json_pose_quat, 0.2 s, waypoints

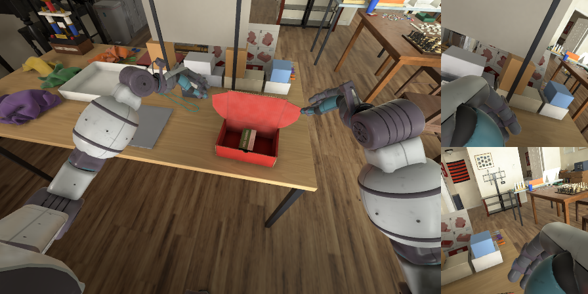R 702 -188 257, 47 54 -70, 82 -57 11, 33, tips 21 31 153, 30 85 155, 5 85 155. L 767 199 218, 16 -80 -58, -98 -20 1, 34, tips 22 -31 153, 30 -86 155, 6 -85 154. Base. Camera 191 15 630, 60 12 -79, 20 -98 0
{"right": {"position": [0.702, -0.188, 0.257], "rotation": [0.132, -0.806, -0.447, -0.365], "gripper": 0.033, "thumb": [0.021, 0.031, 0.153], "index": [0.030, 0.085, 0.155], "middle": [0.005, 0.085, 0.155]}, "left": {"position": [0.767, 0.199, 0.218], "rotation": [0.294, 0.688, -0.561, 0.353], "gripper": 0.034, "thumb": [0.022, -0.031, 0.153], "index": [0.030, -0.086, 0.155], "middle": [0.006, -0.085, 0.154]}, "base": [0.000, 0.000, 0.000]}

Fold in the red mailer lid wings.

{"right": {"position": [0.718, -0.208, 0.240], "rotation": [0.209, -0.781, -0.458, -0.368], "middle": [0.005, 0.084, 0.154]}, "left": {"position": [0.767, 0.199, 0.217]}}
